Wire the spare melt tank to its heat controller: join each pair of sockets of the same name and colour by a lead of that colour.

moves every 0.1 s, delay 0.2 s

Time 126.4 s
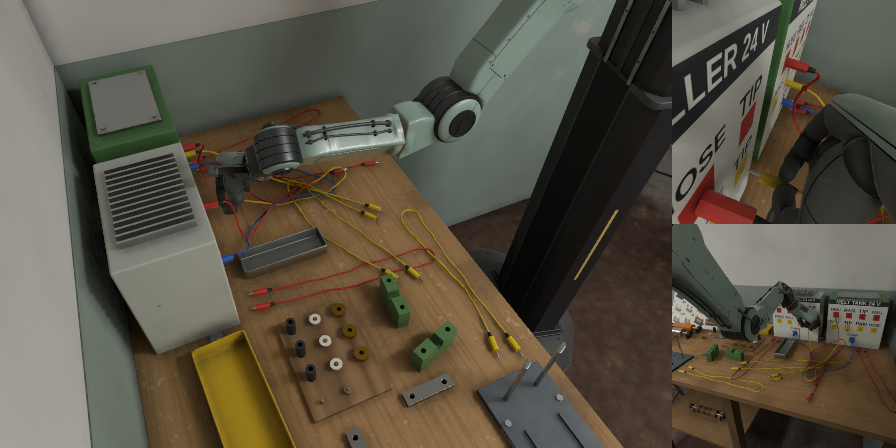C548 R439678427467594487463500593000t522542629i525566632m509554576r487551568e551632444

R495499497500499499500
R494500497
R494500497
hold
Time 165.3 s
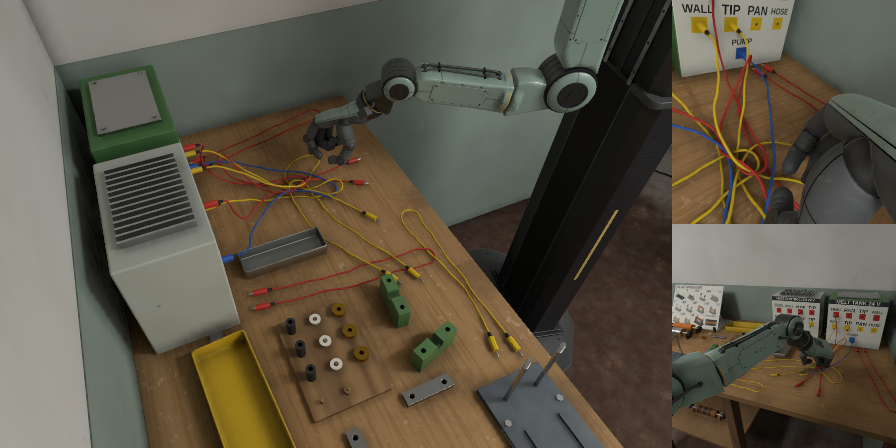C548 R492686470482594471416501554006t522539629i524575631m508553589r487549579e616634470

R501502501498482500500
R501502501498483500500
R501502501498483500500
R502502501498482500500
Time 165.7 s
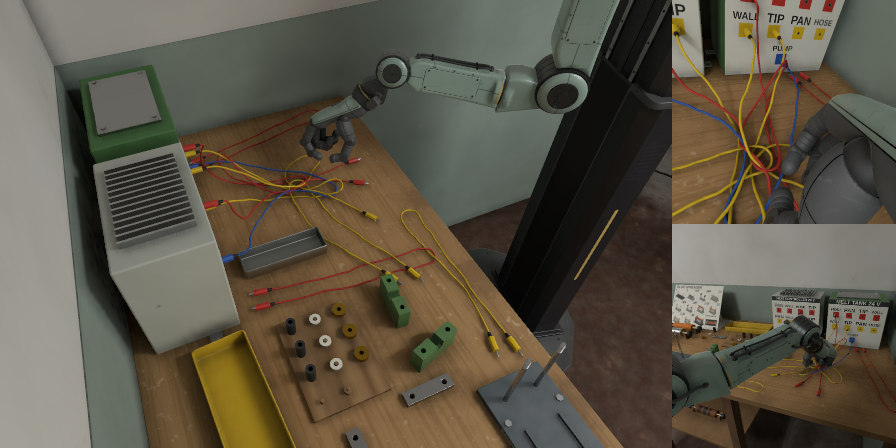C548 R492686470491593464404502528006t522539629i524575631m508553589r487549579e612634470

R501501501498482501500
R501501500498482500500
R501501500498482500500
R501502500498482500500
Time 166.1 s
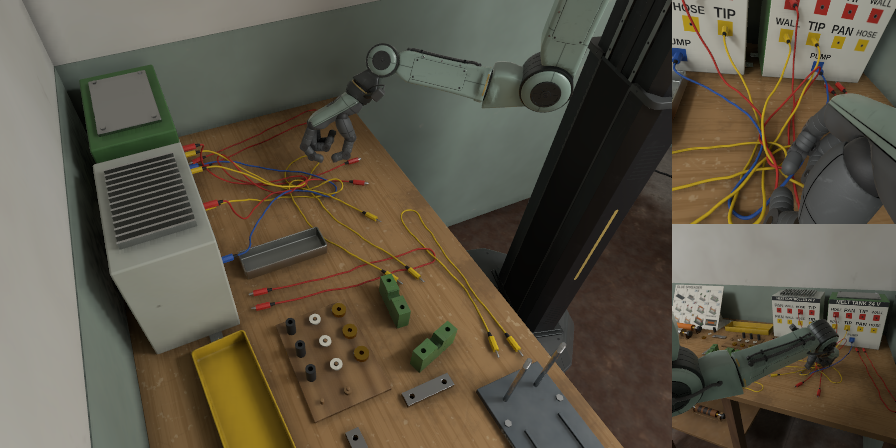C548 R493687470500592460400501502006t522539629i524575631m508553589r487549579e605634472

R501502500498483500500
R502501500498483500500
R502502500499482500500
R502502500499482499500
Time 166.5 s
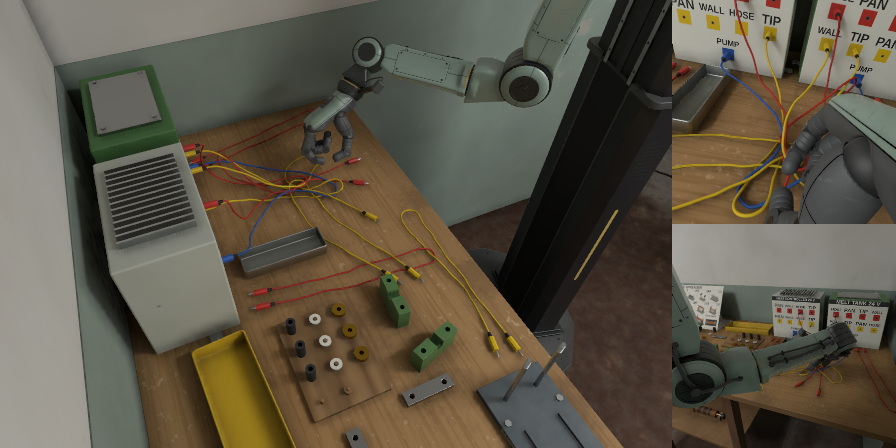C548 R494688470511590459403500474006t522539629i524575631m508553589r487549579e596633475

R503502500499482499500
R503501499499482499500
R503502499500483499500
R503502499500483499500
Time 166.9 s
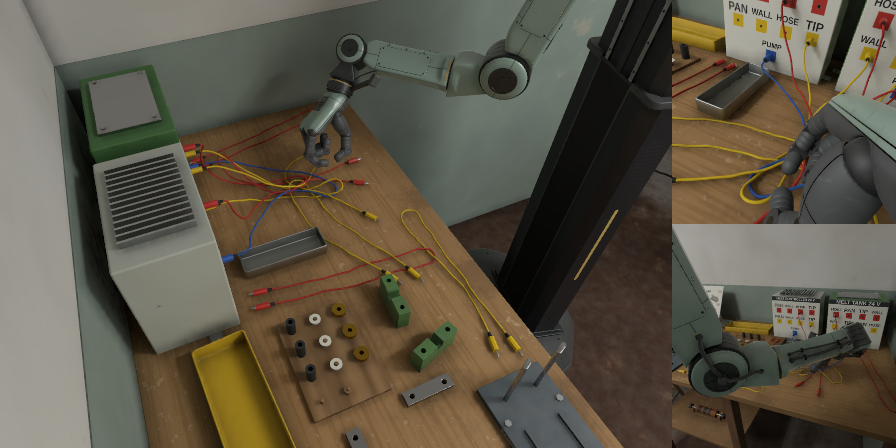C548 R496688470523590462414500449006t522539629i524575631m508553589r487549579e586631480

R504502499499482499500
R504502499499482499500
R503502498500483499500
R503502498500482500500
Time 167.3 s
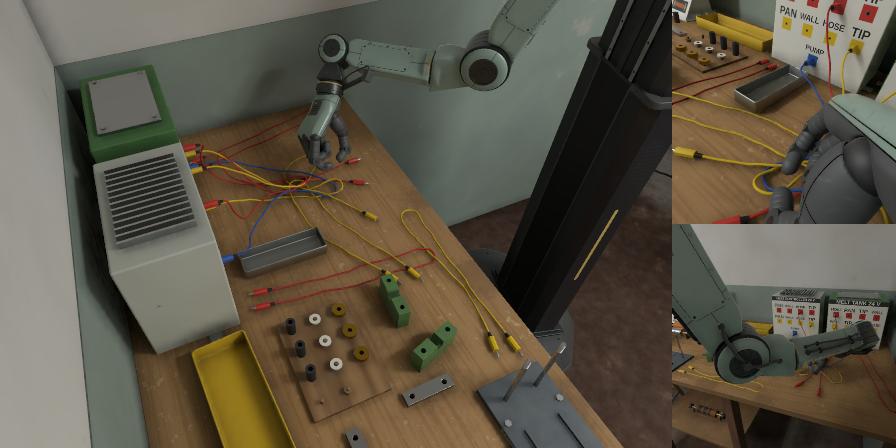C548 R498689470533589469431500427006t522539629i524575631m508553589r487549579e576628483

R504502498500482500500
R504502499500483499500
R503502499500485499500
R503502499500487499500
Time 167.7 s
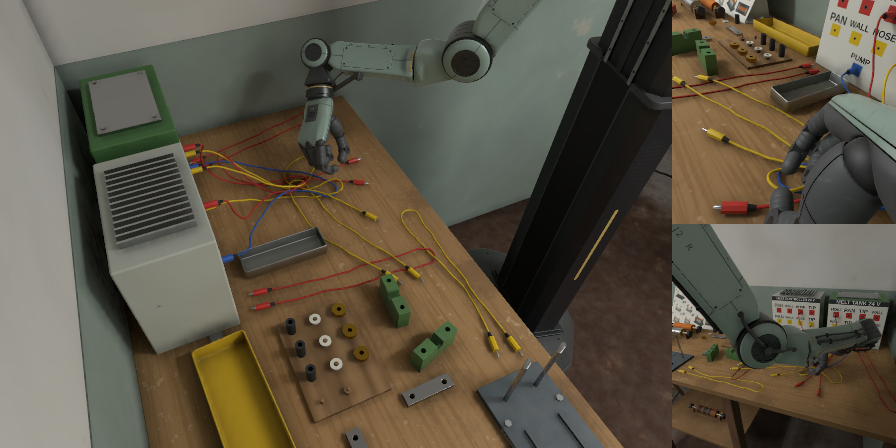C548 R500690470541589479454500411006t522539629i524575631m508553589r487549579e566624485

R503501499500490499500
R501500499500494500500
R500500499500497500500
hold
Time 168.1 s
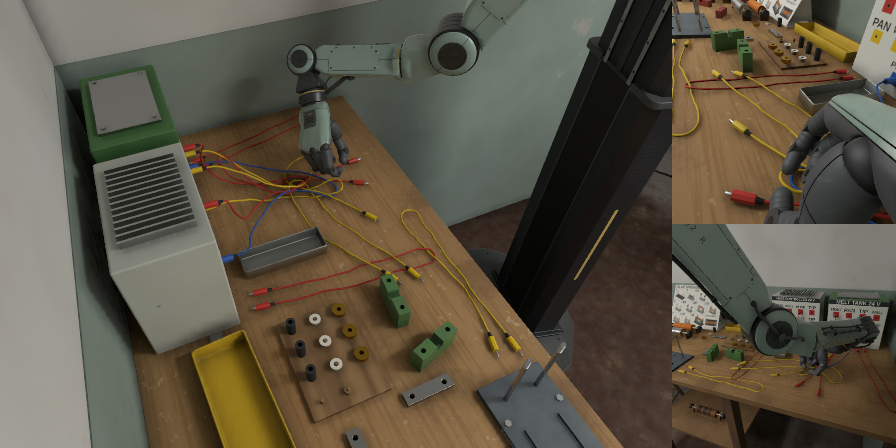C548 R502691470546588488473500404006t522539629i524575631m508553589r487549579e559620485

hold
R506504500500500502500
R513508499500499503500
R520513497501498504500
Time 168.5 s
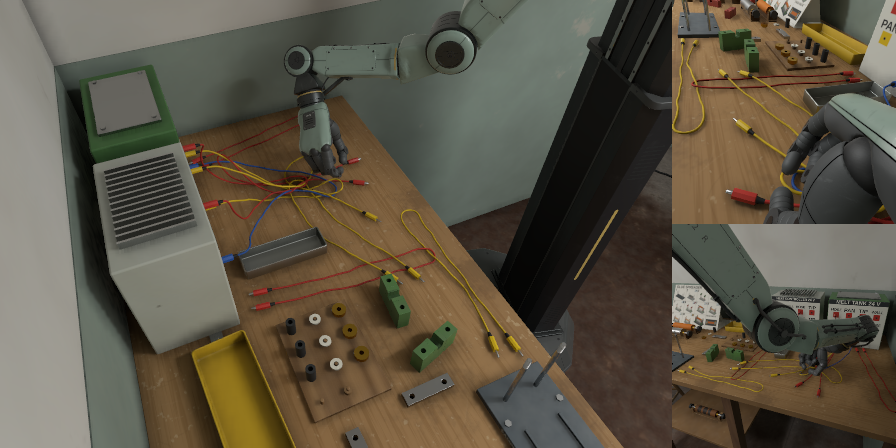C548 R502691469546588489476500403006t522539629i524575631m508553589r487549579e558620485

R521516497501498505500
R514517498
R505515499500499501500
R500512500
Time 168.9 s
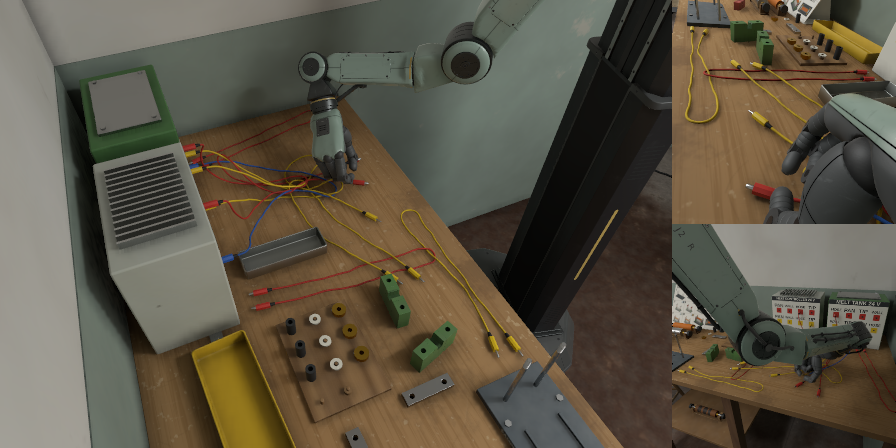C548 R509697469541591491478500402006t522539629i524575631m508553589r487549579e568625482

R499509500
R500506500
R501505500
R500503500
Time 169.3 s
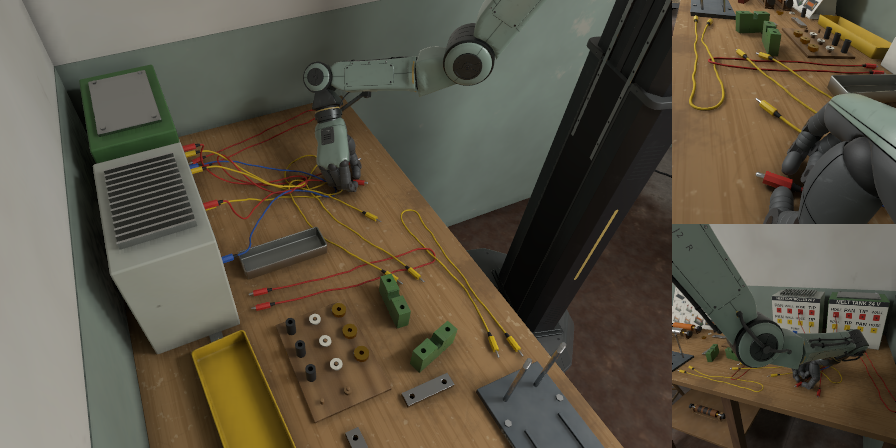C548 R510703468540591491479500402006t522539629i524575631m508553589r487549579e567625482

hold
Rt499499500
hold
Rt499501501i500498500
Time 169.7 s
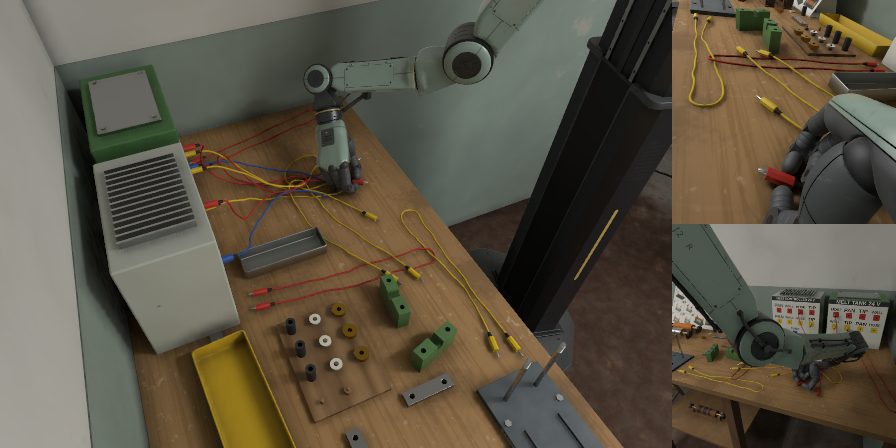C548 R510703469540591491479500402006t523539628i524575631m508553589r487549579e567624483

Rt499504501i500495500
hold
Ri500495500
Rt499498500i500499500
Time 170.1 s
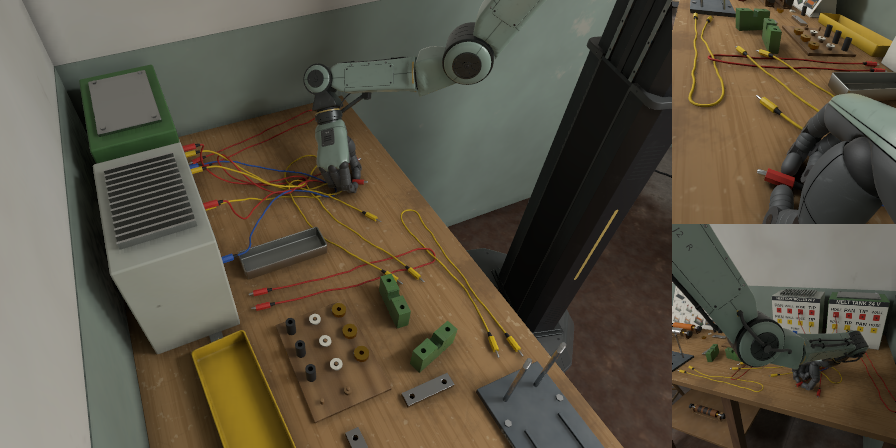C548 R510703469540591491479500402001t523541629i524571631m508553589r487549579e567625483

Rt500502498i501496498m500500499r500500499
Rt500506497i502493496m500500496r500500496
Rt500509497i502491496
Rt500508497m500500496r500500496
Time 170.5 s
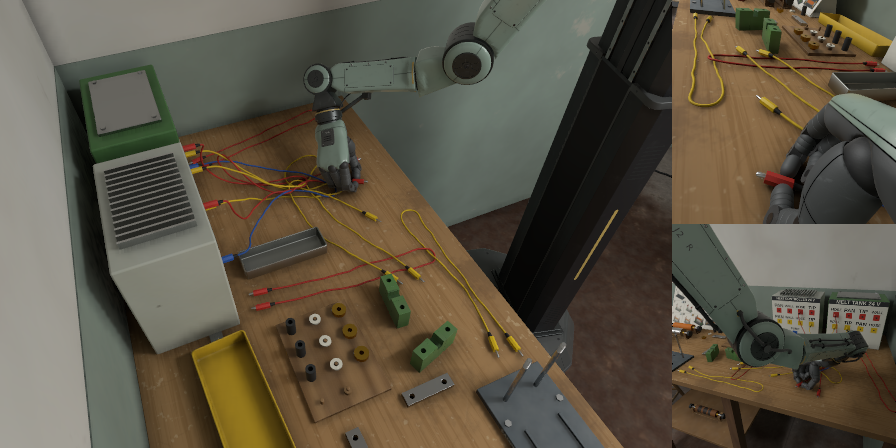C548 R510704468540591491479500402000t523541628i525569630m508553588r487549578e567625483

Rt500508497m500500496r500500497
Rt500508497m500500496r500500497
Ri501492496m500500496r500501497
Rm500500496r500501497
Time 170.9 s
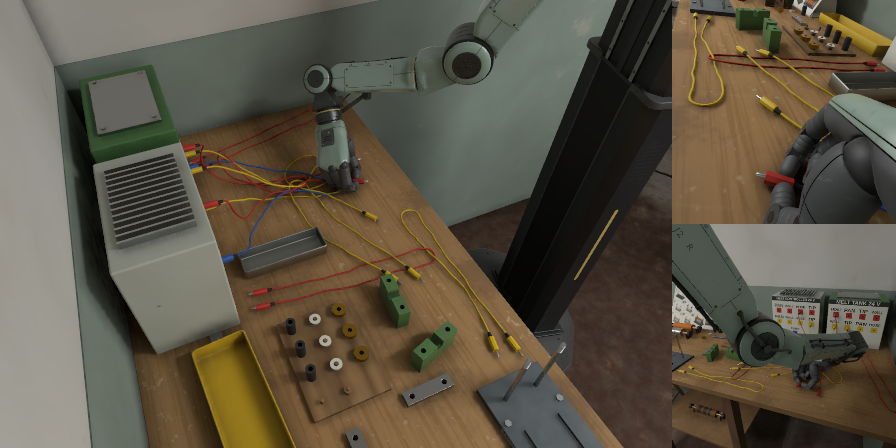C548 R510704469540591491479500402000t523542628i525568630m508553583r487549574e567625483

hold
R500500500t500511495i501490495m500501497r500501497
R499492500t502517492i503485491
R495482500500501500500t502516492i503485492m500501498
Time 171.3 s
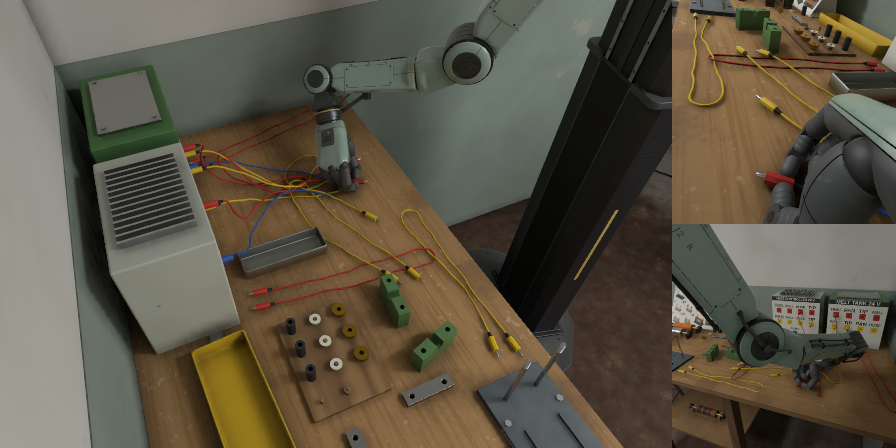C548 R510703469540591491479500402000t523542628i525568630m508553579r487550570e567625483

R489473499500505500500t501512495i502489495m500501498r499501498
R485471499500509500500t500508496i501492496
R486479500499513500500t501509496i502491496m500500499
R489490500499517499500t501511494i502489494
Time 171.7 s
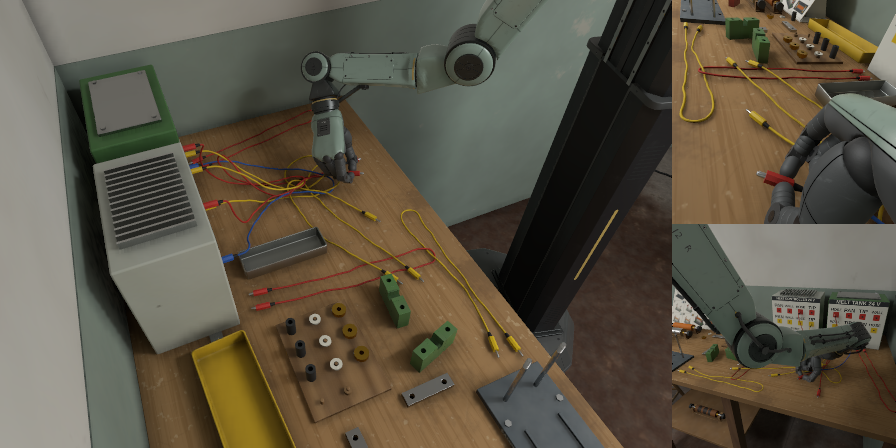C548 R507695468539591489474500404000t523543628i524568631m508554576r486551568e568625482

R491494499499518499500t502513493i503487493
R490494500500518500500t502515492i503486491
R490494500500518500500t502517491i503484490
R491494499500518500500t502519490i501483490
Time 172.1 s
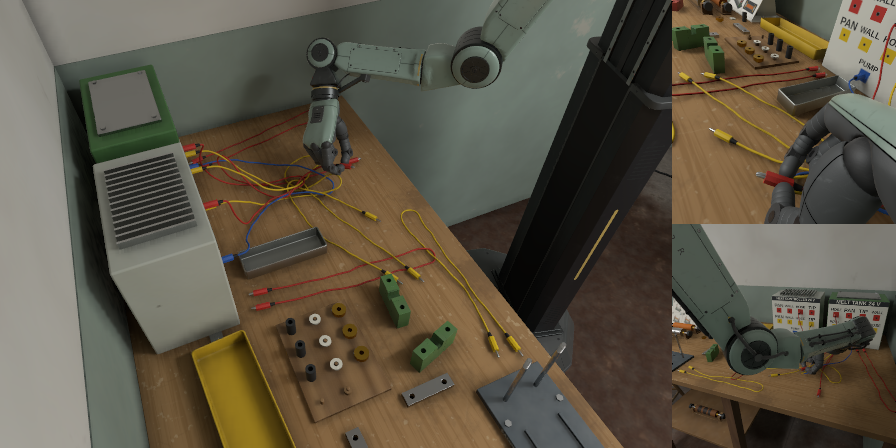C548 R501689468536591479450499413000t523543628i526567631m508554575r486551567e572627482

R491494499500518500500
R491494499499518500500
R491494499499518500500
R490494499500519500500
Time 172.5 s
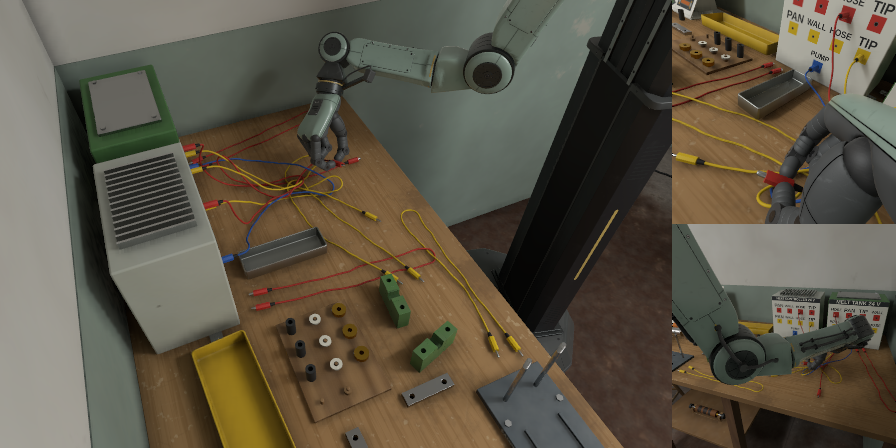C548 R497687467529591470428500430000t522543628i525567631m508554575r486551567e579629481

R491494497501519500500
R491494496501518501500
R491494496501518501500
R492494495500518500500
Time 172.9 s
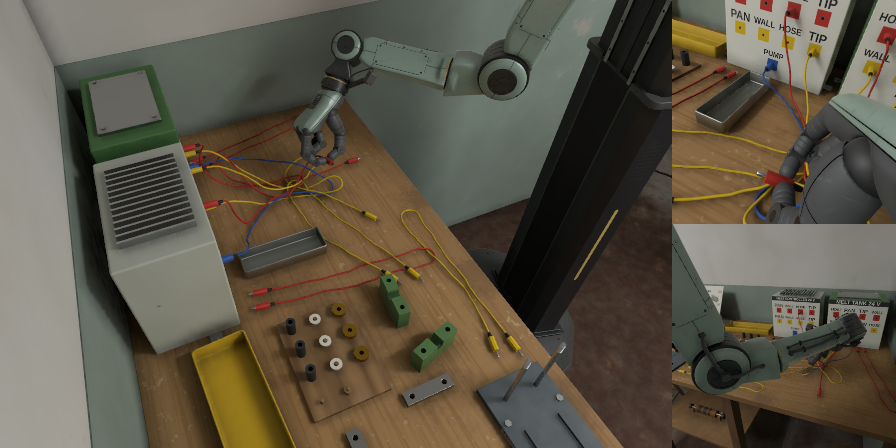C548 R492684466520591463411500454000t522543629i525567631m508554575r486551567e586631478

R492494495500518500500
R492494495501518501500
R492493494501518501500
R491493494501518501500
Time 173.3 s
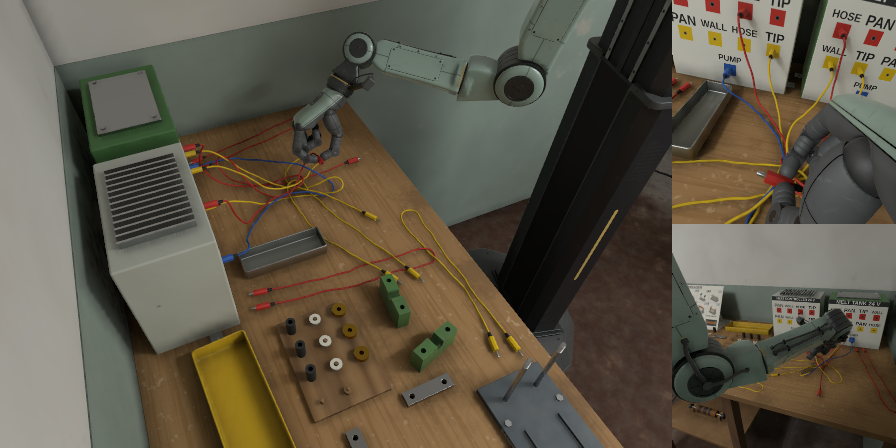C548 R488681464509591459402500480000t522543629i525567631m508554575r486551567e593633475

R491494495501518500500
R492494494501518500500
R491494493501518500500
R489492492501518501500
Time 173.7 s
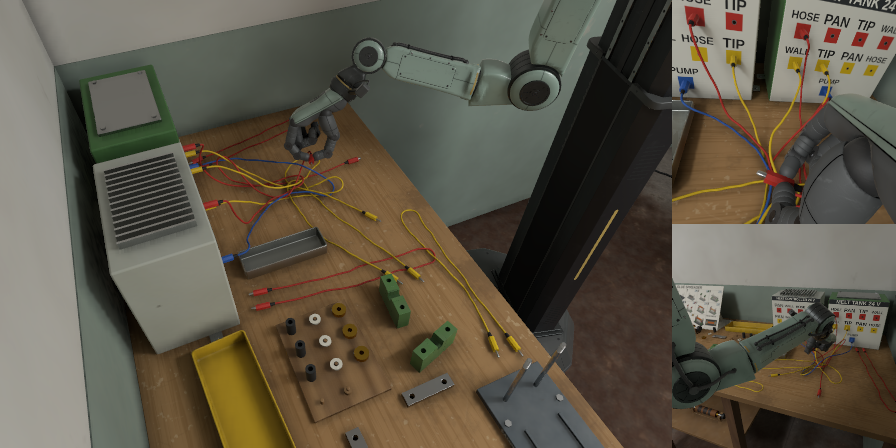C548 R483678461497592460400500508000t522543629i525567631m508554575r486551567e599634472

R487490489501518501500
R483488486500518500500
R479486482500518500500
R477485480500518500500
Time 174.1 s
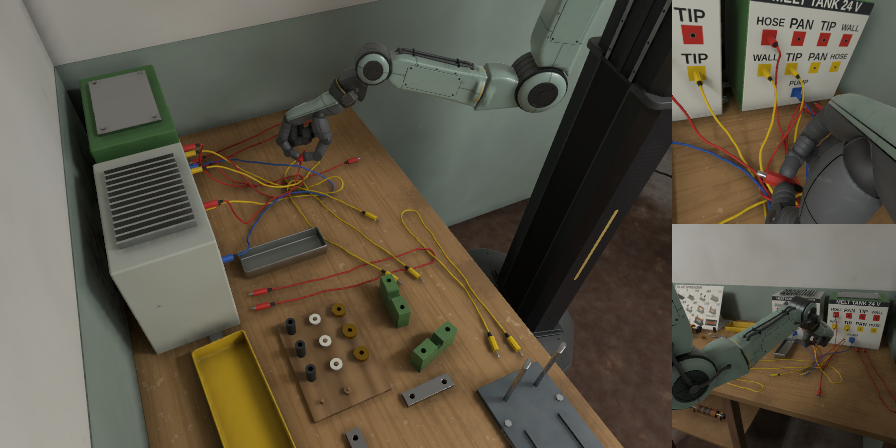C548 R477675457486592464406500535000t522543629i525567631m508554575r486551567e601634471

R476485479500518500500
R476484479500519500500
R476483479500519500500
R476484479500518499500
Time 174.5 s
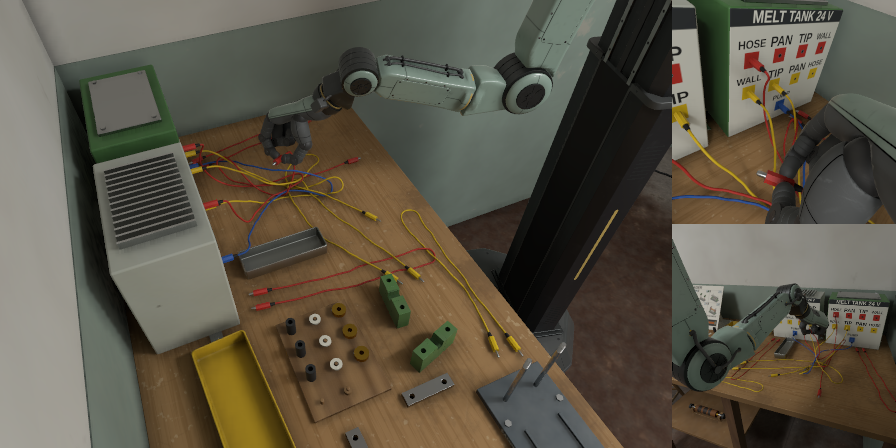C548 R467668449476592469420500560000t522543629i525567631m508554575r486551567e592633468

R475484478500518499500
R475485478501518500500
R473488478501518500500
R473493477500517500500
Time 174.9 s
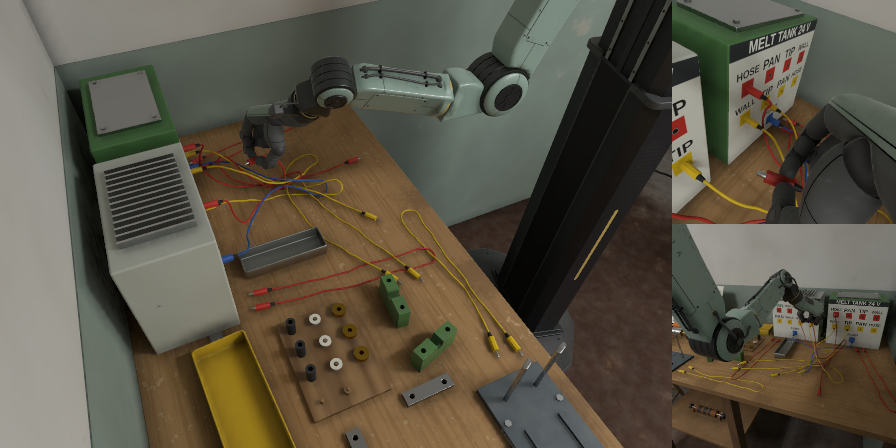C548 R455661439469592477440500580000t522543629i525567631m508554575r486551567e576628460

R473500479500514500500
R475506481500511500500
R480508486500508500500
R486508490500505500500
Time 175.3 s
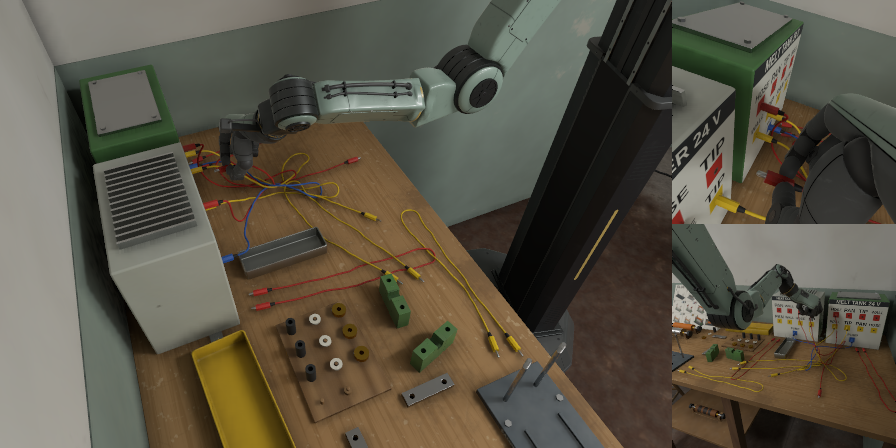C548 R443659430464592486461499592000t522543629i525567631m508554575r486551567e559619449

R493505495
R498501499500501500500
Rt503516491i503485491
Rt502512494i502489494m500500499r500501499
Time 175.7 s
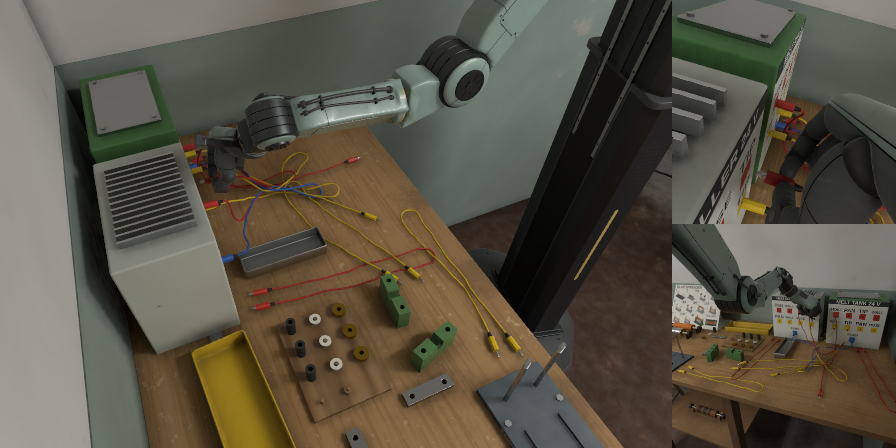C548 R438662426464592488468499595000t522543629i525567631m508554575r486551567e550611443

Rt502508496i502492496
R500500500500500499500
R500500499501500497500t502509495m500500501r500500501
R500500499502501496500
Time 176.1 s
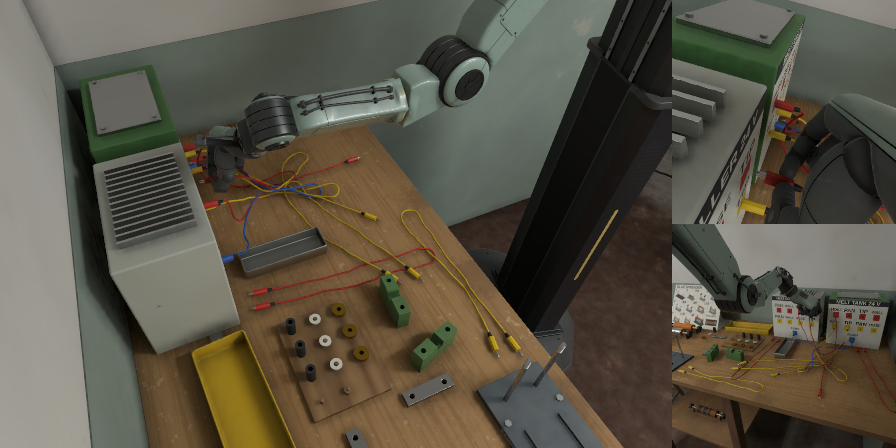C548 R438662426464592488468499595000t523543629i525568631m508554574r486552566e550611443

R499500499502501496500
R499500499501501496500
R500501500501501495500
R499500500502501495500
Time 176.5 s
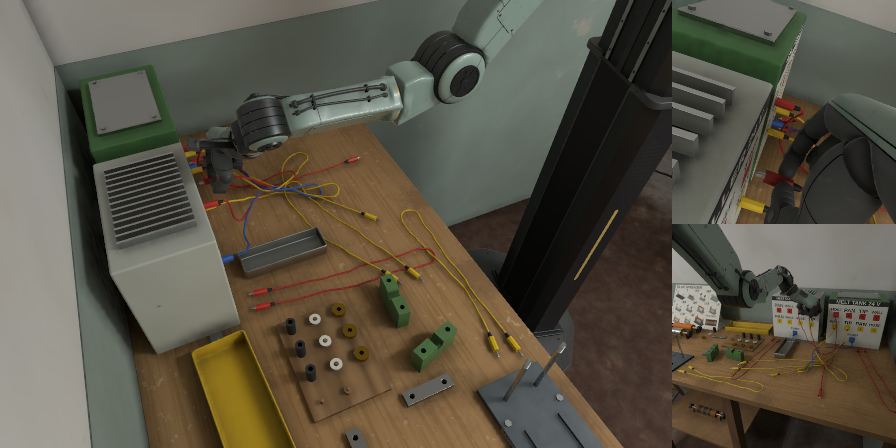C548 R438662426469595491469499595000t523543629i526568631m508554575r486552567e547608441

R499500500502501496500
R498500499502500497500
R497500498501500497500
R496499497
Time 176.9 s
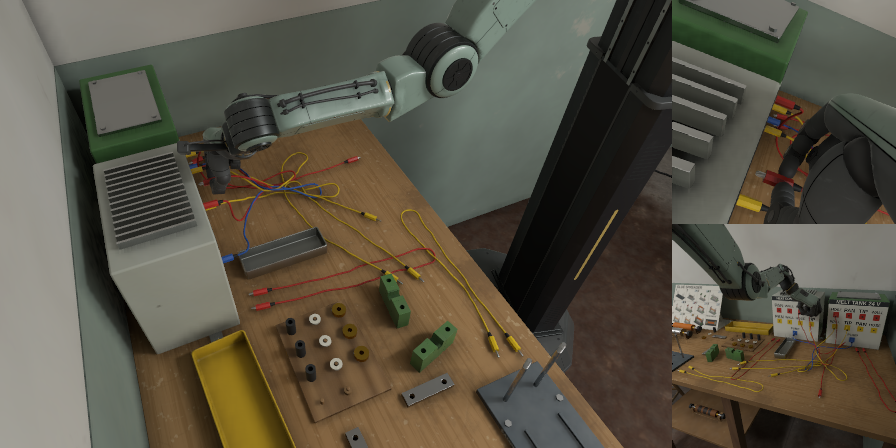C548 R438663426475597494470498596000t523543629i526568631m508554575r486552567e543604439

R495500498
R495500498
R495499498
R495499498t502511495i501490495
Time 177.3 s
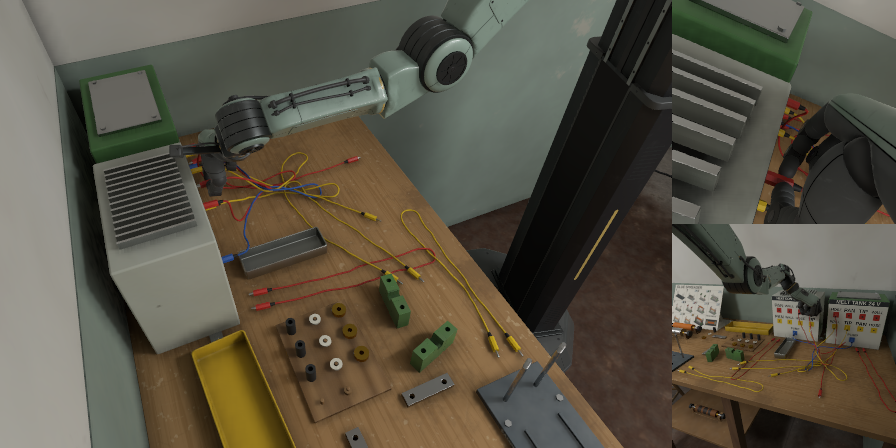C548 R436663425477597495471498596000t523543629i526568631m508554575r486552567e540600438

Rt502513494i501488493
Rt503515493i502486492
Rt504517491i503484491
R498500499t504519490i503482489
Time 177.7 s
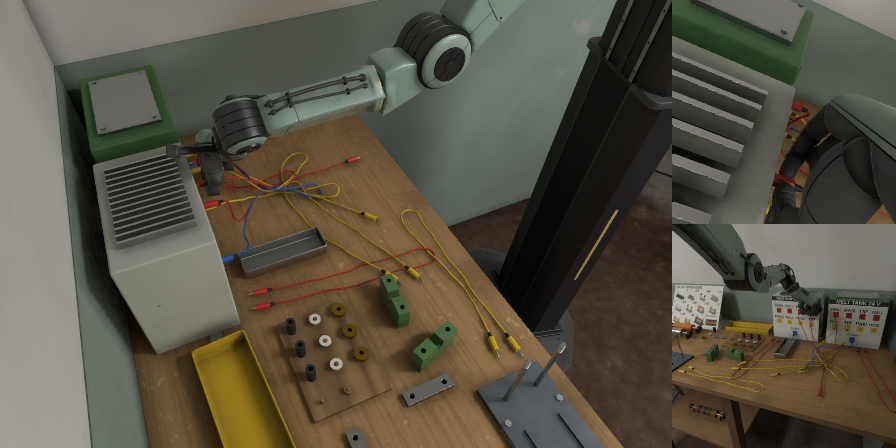C548 R435663425477597495470498596000t522543628i524568631m508554575r486552567e538598437

Rt503519489i501481488
R499500499
R501500500
R503500502
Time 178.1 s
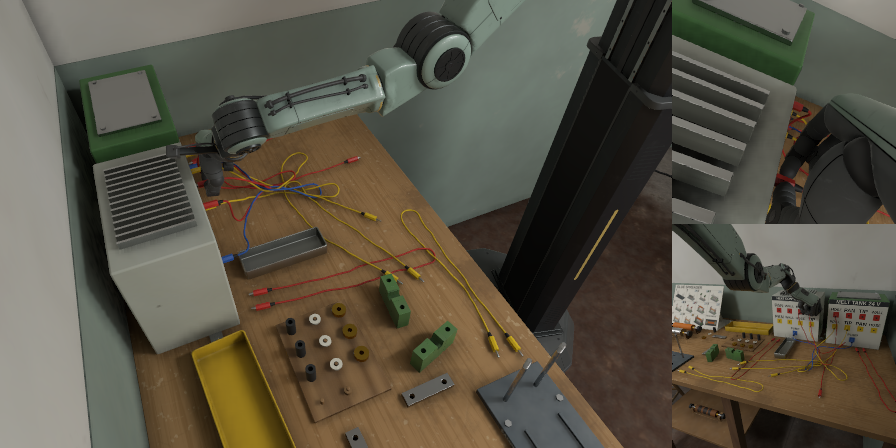C548 R435663425477597494470498595000t522544629i525568631m508554575r486552567e538598437

R506501503t503517490i503484490
R507501504t503515491i503486491
Rt503517490i503484490
Rt502515492i502486492
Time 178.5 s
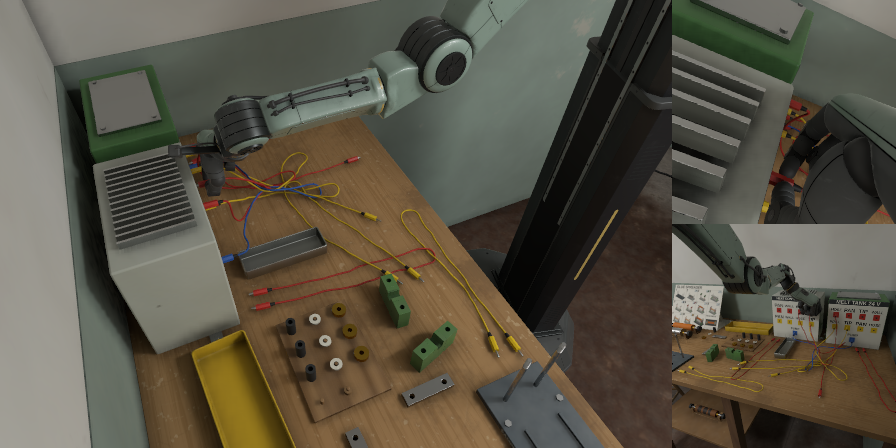C548 R436663425477597494470498595000t523544629i526568631m508554575r486552567e540600438

Rt502511494i502490494m500500499r500500499
Rt502509496i502492496
Rt501509496
R501499500m500500501
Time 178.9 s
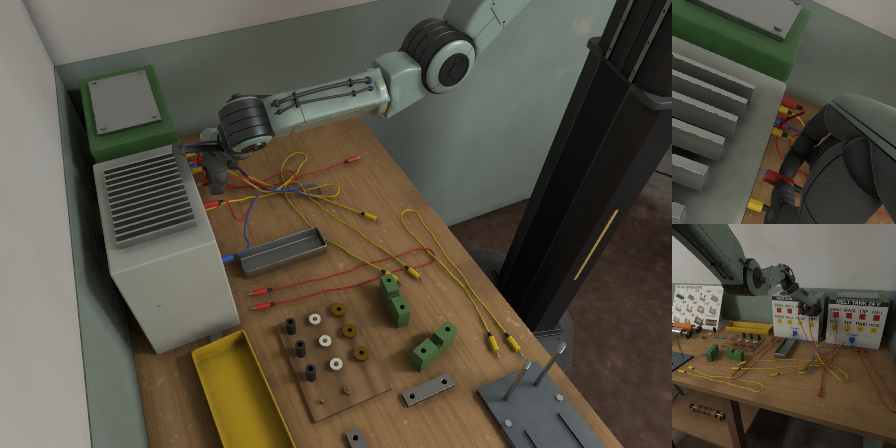C548 R437663426477597494470498595000t523543628i525568631m508554575r486552567e541601438

hold
hold
R499499499500499500500
R498499499501497499500
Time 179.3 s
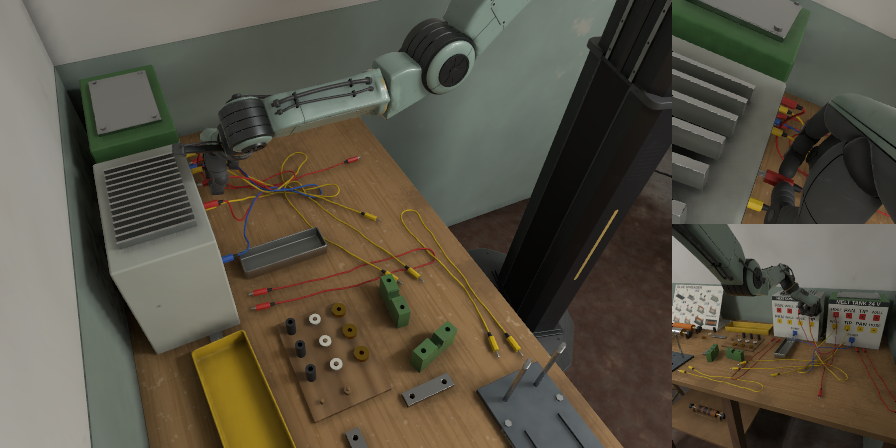C548 R437663426477597494470498595000t523543629i525568631m508554575r486552566e541601438

R498499498
R497498498
R495499498500499500500i501491495r500500501
R494499498
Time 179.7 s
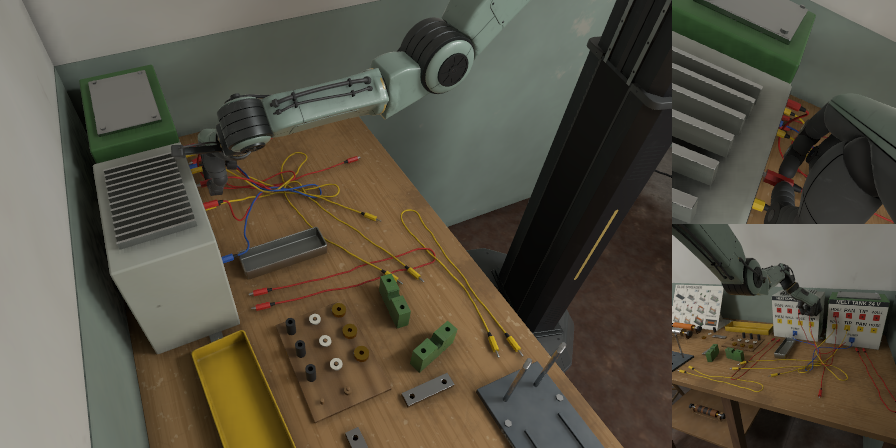C548 R437663425478597495468498595000t523543629i525568631m508554576r486552566e540601438

R496499498t502510495i501490494
Rt503512494i502488493
Rt503514493i502486492
Rt503516492i503485491
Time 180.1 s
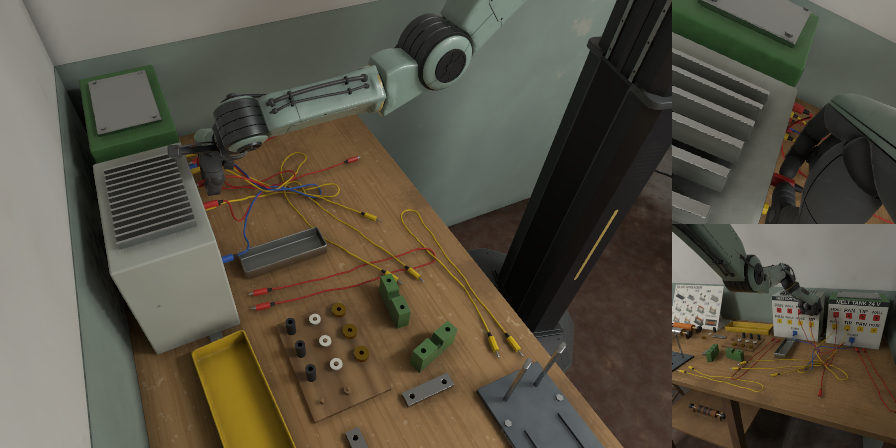C548 R435662425478597495467498594000t522543629i524568631m508554576r486552567e539599437

Rt504517490i504483489
Rt504519489i504481488
R499500499
R500500500
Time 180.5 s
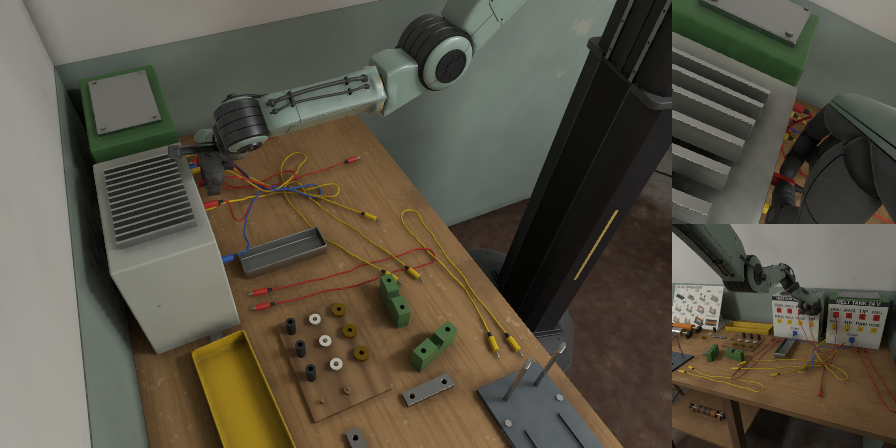C548 R435662425478597495467498594000t523544628i524568631m508554576r486552567e539599437

R503500501
R506500503
R506500503t502517490i503483490
Ri503484490
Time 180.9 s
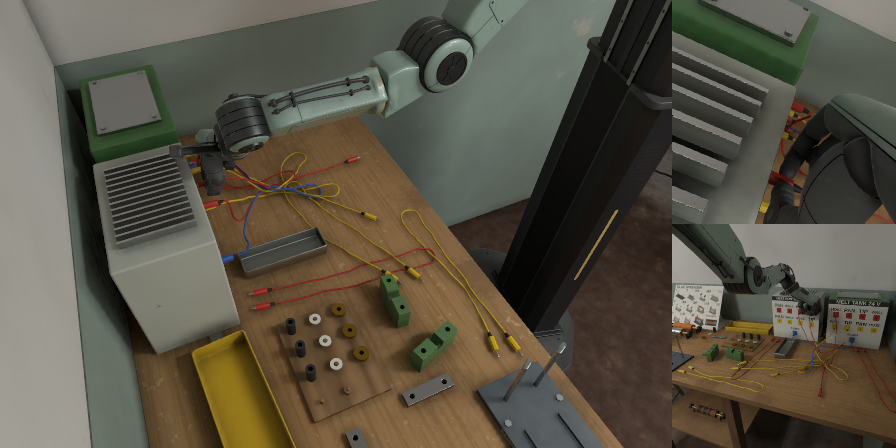C548 R436662425478597494467498594000t524544629i525567631m508554576r486552567e540600438

Rt501513493i502488493m500500499r500500499
R500500500t501508496i502492496
hold
Ri501491495
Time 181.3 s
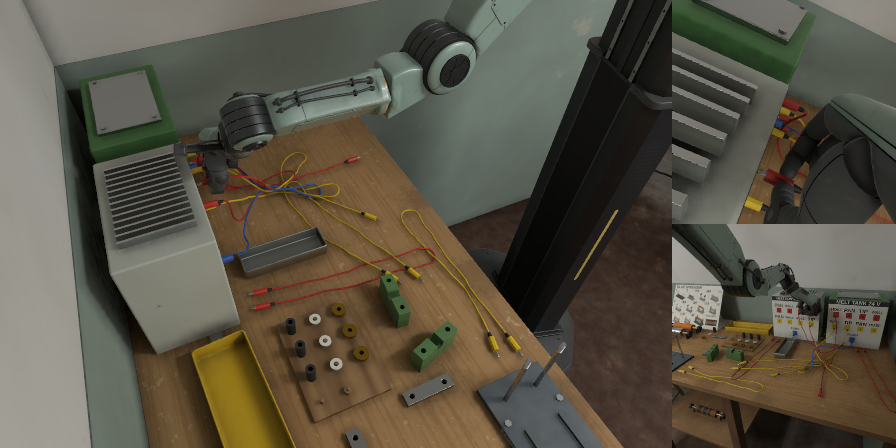C548 R437662426478597494467498594000t523543629i525567631m508554575r486552567e541602439

Rm500500501r500500501
hold
hold
R498500500
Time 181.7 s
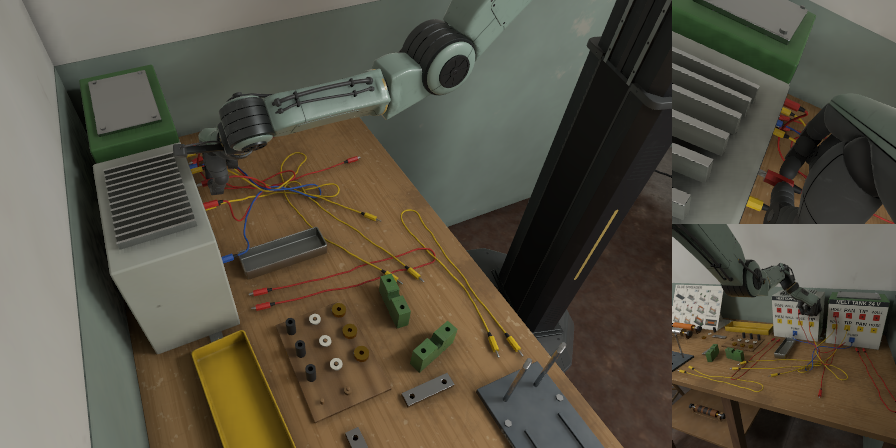C548 R437662426478597494467498594000t523543629i524567631m508554575r486552567e541602438

R496501499500500499500
R495501499
R494500499
R496499499t501510495
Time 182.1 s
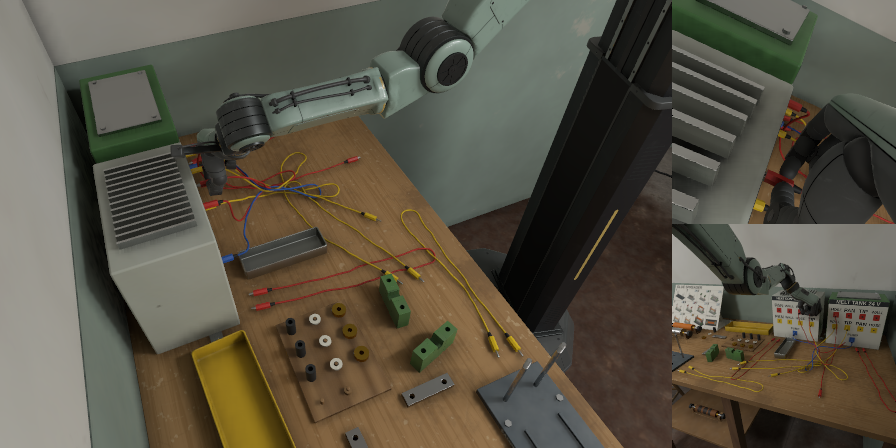C548 R436663425479598495467498594000t523543629i524567631m508554576r486552567e540601438

R497499498t502512495i502489494
Rt503514493i503487492
Rt503516492i503485491
Rt503518490i503483489
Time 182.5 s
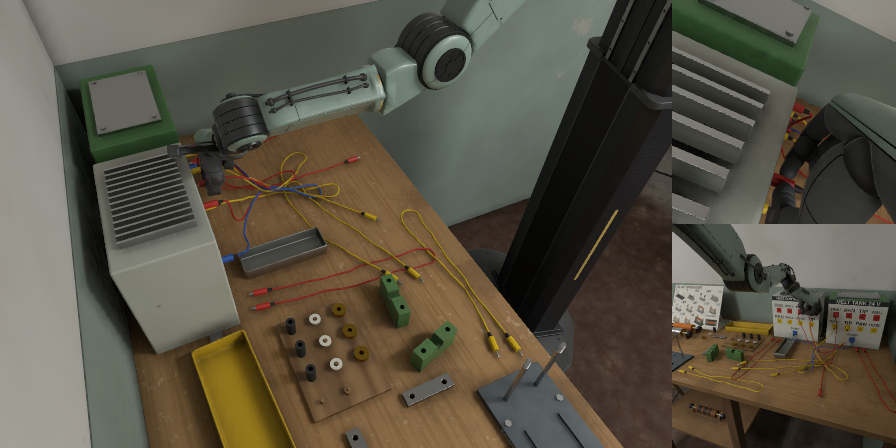C548 R435662425479598494467498594000t522543629i524567631m508554576r486552567e539599438

Rt503519489i502481488
hold
Ri503482488
hold
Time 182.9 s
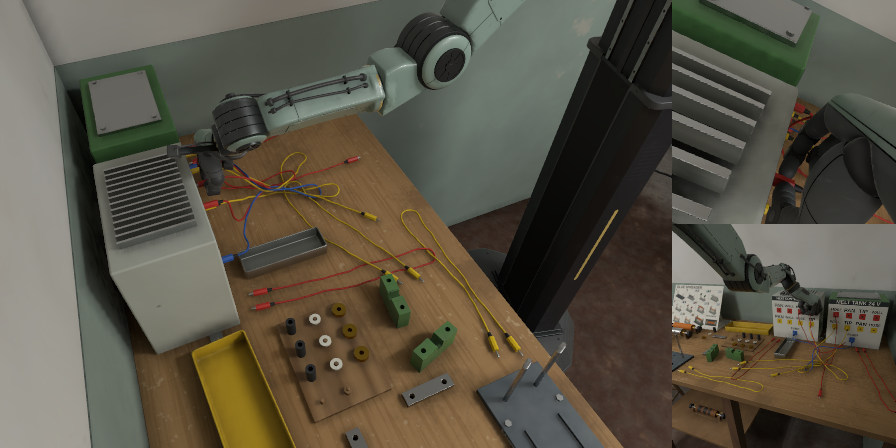C548 R435663425479598494467498594000t522543628i525567631m508554576r486552567e538599437

hold
R500500500
R501500501
R504500502
R507500503t503515492i503485491m500500499
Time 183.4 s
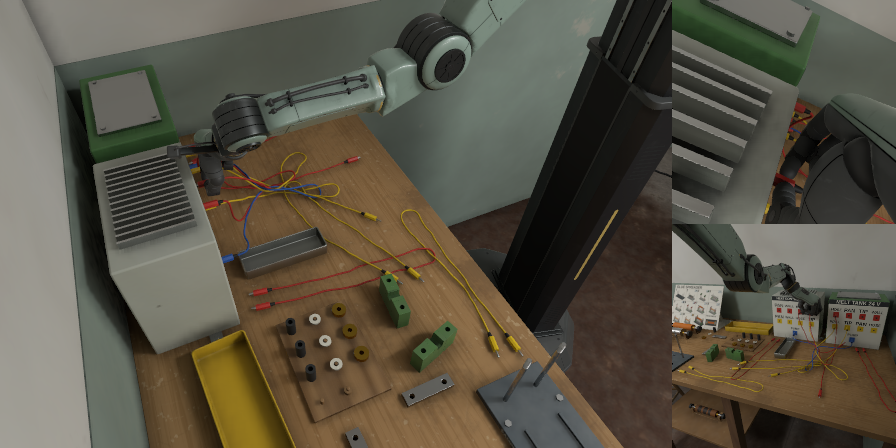C548 R435663425479598494467498594000t522543628i525567631m508554576r486552567e539599437

hold
R503499502i502486491
Rt502510495i501490494r500500499
Rt501509496i497491495
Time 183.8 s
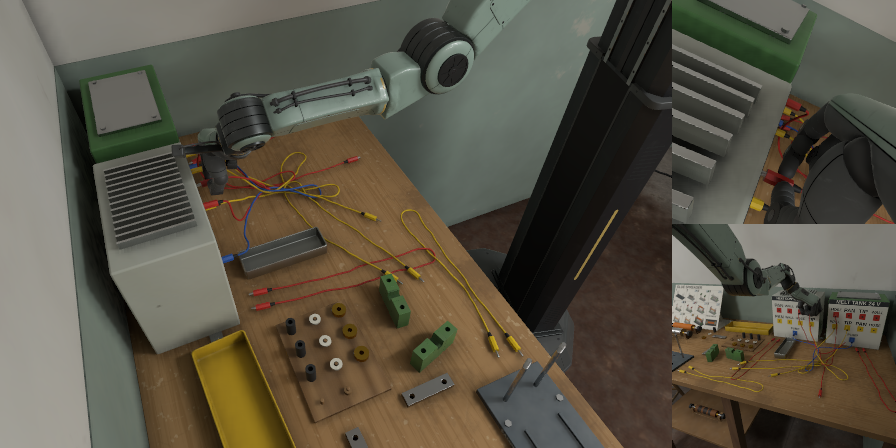C548 R437662426479598494467498594000t523543629i527567631m508554575r486552567e541601438

Rt502509495i494492495
Ri499491495m500500501r500500501
hold
hold
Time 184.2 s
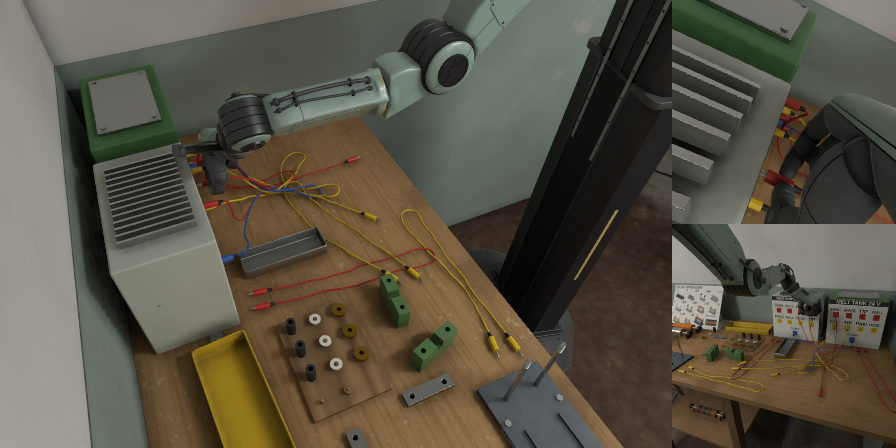C548 R437663426479598495467498594000t523543629i524567631m508554575r486552566e541602439

R499500500500498500500
R498500500501496499500
R497499499
R496499498500499500500
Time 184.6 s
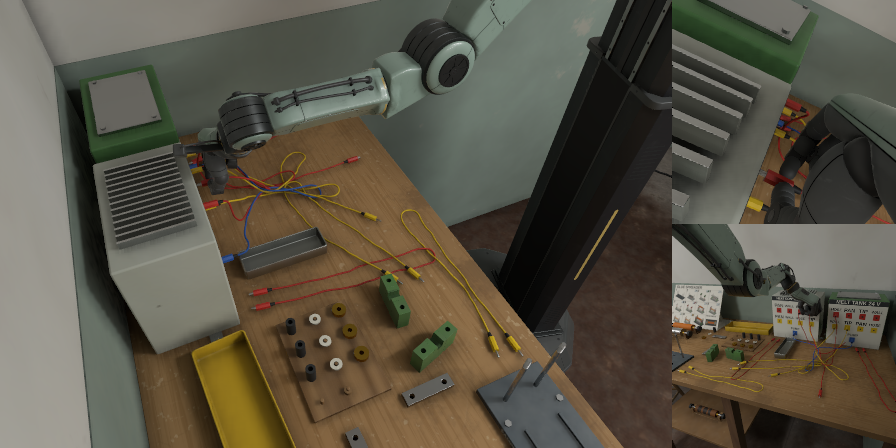C548 R437663426479598494465498594000t523543628i525567631m508554576r486552567e541602439

R496499498500499500500
R495499498
Rt502511495i502490494
Rt503513494i502488493
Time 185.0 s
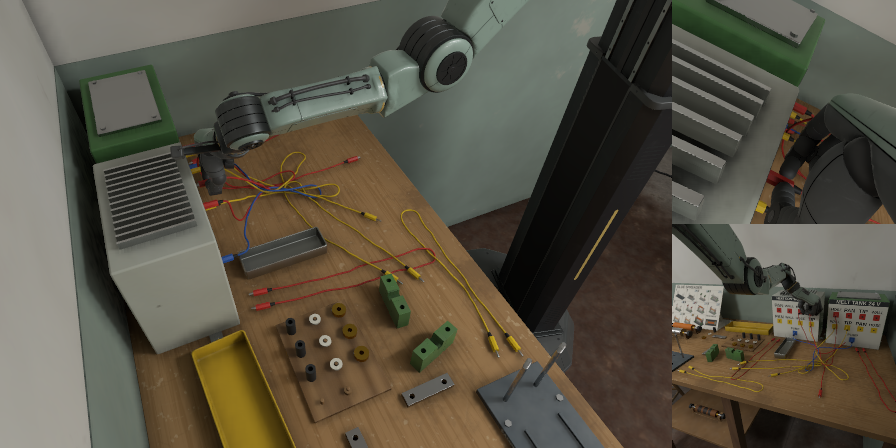C548 R436662425480598495463498593000t523543628i525567631m508554576r486552567e540601438

Rt504515492i503486491
Rt504517491i504484490
Rt504520489i504482488
R499500499
